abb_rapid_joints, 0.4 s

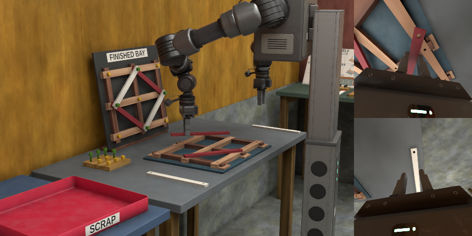R joints 73 83 -120 127 -51 -28 -47, 239 -466 933, 0 0 -100, -13 -99 0, 33. L joints 69 7 -105 87 -71 -20 19, 436 57 881, 0 0 -100, 49 -87 0, 22. Torso joints 905. Base. Camera -352 2195 1432, 35 -91 -21, -93 -36 0
T_ROB_R: MoveAbsJ [72.7,82.8,-119.6,127.2,-51.1,-28.0,-47.4], vmax, fine, tool0;
T_ROB_R: g_MoveTo 32.8;
T_ROB_L: MoveAbsJ [68.6,6.9,-105.3,87.1,-71.1,-20.3,19.2], vmax, fine, tool0;
T_ROB_L: g_MoveTo 22.3;
Set_torso [904.9];
Set_base [0.0,0.0,0.0];

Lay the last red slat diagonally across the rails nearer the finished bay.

T_ROB_R: MoveAbsJ [72.8,82.7,-119.5,127.4,-51.4,-28.1,-47.2], vmax, fine, tool0;
T_ROB_L: MoveAbsJ [66.9,-2.2,-108.0,78.4,-68.5,-19.3,32.6], vmax, fine, tool0;
T_ROB_L: g_MoveTo 0.3;
